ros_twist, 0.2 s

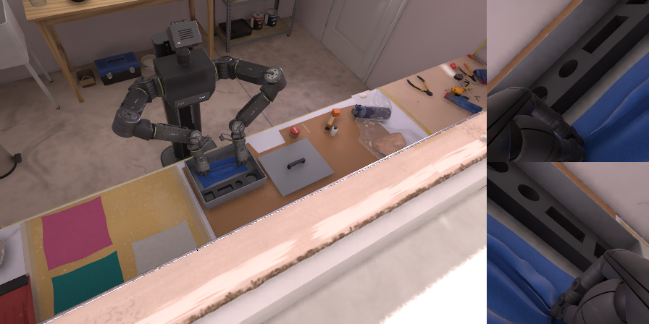R 500 -86 27, 2 4 -100, 100 -4 2, 0, tips 12 40 102, 18 39 104, 3 41 107, -11 38 103, -23 40 92. L 520 84 25, 1 -4 -100, -100 7 -1, 0, tips 15 -36 105, 19 -47 107, 3 -36 104, -10 -38 102, -23 -39 92. Base. Camera 1217 -342 1248, -47 31 -83, 45 89 7

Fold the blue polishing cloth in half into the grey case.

right_twist: {linear: {x: 0.005, y: -0.003, z: 0.043}, angular: {x: 0.00, y: 0.00, z: 0.00}}
right_gripper: {position: 0.000}
right_thumb: {thumb_x: 0.000, thumb_y: 0.000, thumb_z: 0.000}
right_index: {index_x: 0.000, index_y: 0.000, index_z: 0.000}
right_middle: {middle_x: 0.000, middle_y: 0.000, middle_z: 0.000}
right_ring: {ring_x: 0.000, ring_y: 0.000, ring_z: 0.000}
right_little: {little_x: 0.000, little_y: 0.000, little_z: 0.000}
left_twist: {linear: {x: -0.005, y: 0.003, z: 0.048}, angular: {x: 0.00, y: 0.01, z: -0.04}}
left_gripper: {position: 0.000}
left_thumb: {thumb_x: 0.000, thumb_y: 0.000, thumb_z: 0.000}
left_index: {index_x: 0.000, index_y: 0.000, index_z: 0.000}
left_middle: {middle_x: 0.000, middle_y: 0.000, middle_z: 0.000}
left_ring: {ring_x: 0.000, ring_y: 0.000, ring_z: 0.000}
left_little: {little_x: 0.000, little_y: 0.000, little_z: 0.000}
cmd_vel: {linear: {x: 0.000, y: 0.000}, angular: {z: 0.00}}
